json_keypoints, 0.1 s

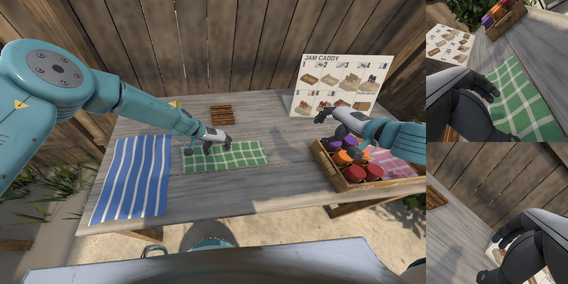R 429 -385 1022, 34 0 -94, 94 2 34, 50, tips 15 14 124, 21 79 125, 4 79 125. L 480 -52 872, 2 -7 -100, -22 97 -8, 70, tips 15 -4 124, 21 -89 125, 4 -89 125. Base. Camera 129 -6 1394, 60 -5 -80, -8 -100 0
{"right": {"points": [388.2, -385.9, 1134.7, 396.5, -385.9, 1010.0, 462.2, -384.8, 1034.0], "thumb": [15.1, 14.3, 124.2], "index": [21.4, 79.4, 125.2], "middle": [3.9, 79.1, 125.1]}, "left": {"points": [477.4, -43.2, 991.2, 469.8, -8.5, 868.1, 489.3, -95.8, 875.0], "thumb": [15.0, -4.4, 124.2], "index": [21.2, -89.3, 125.1], "middle": [3.9, -89.0, 125.5]}, "base": [0.0, 0.0, 0.000]}

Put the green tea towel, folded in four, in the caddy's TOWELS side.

{"right": {"points": [388.2, -385.8, 1134.5, 396.6, -385.7, 1009.8, 462.4, -384.6, 1033.8], "thumb": [15.1, 14.2, 124.2], "index": [21.3, 79.4, 125.2], "middle": [3.9, 79.1, 125.0]}, "left": {"points": [481.3, -70.5, 977.4, 477.8, -30.5, 855.7, 486.2, -120.0, 859.3], "index": [21.1, -89.5, 125.1], "middle": [4.0, -89.1, 125.5]}, "base": [0.0, -0.2, 0.000]}
